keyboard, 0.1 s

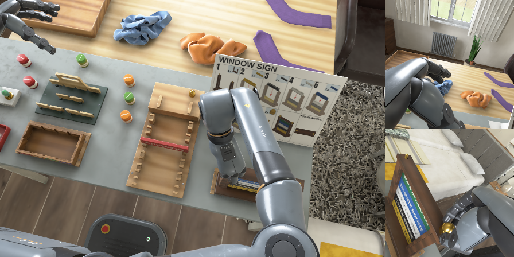R 106 778 185, 1 100 0, 34 -1 -94, 17, tips 17 29 123, 25 63 125, 6 63 125, -13 41 58. L -332 541 461, 74 67 8, 14 -3 -99, 96, tips 17 13 122, 29 -106 123, 6 -107 125, -18 -107 121. Base. Camera 1858, 0 93 36, 100 0 0

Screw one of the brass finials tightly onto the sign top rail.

R> f1 e12 x16 thumb 0 -1 1
